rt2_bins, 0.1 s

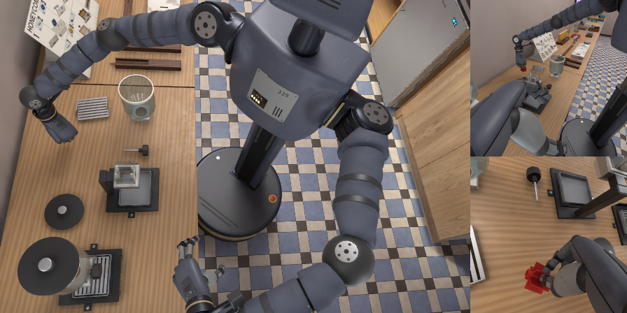R 440 -560 875, 0 -34 -94, 1 94 -34, 0, tips 15 41 124, 17 54 125, 6 44 66, -10 40 58, -21 40 53. L 506 110 1182, -65 0 -76, 10 99 -8, 76, tips 15 -1 124, 23 -92 125, 7 -92 126, -10 -40 65, -21 -39 59. Base. Camera 618 126 2020, -40 -13 -91, -59 79 15

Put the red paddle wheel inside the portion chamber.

0 134 139 141 132 126 117 255 128 128 128 128 128 128 128 128 127 128 128 128 128 128 128 128 128 128 128 128 128 53 128 128 128 128 128 128 128 128 128 128 128 128 128 128 128 128 128 128
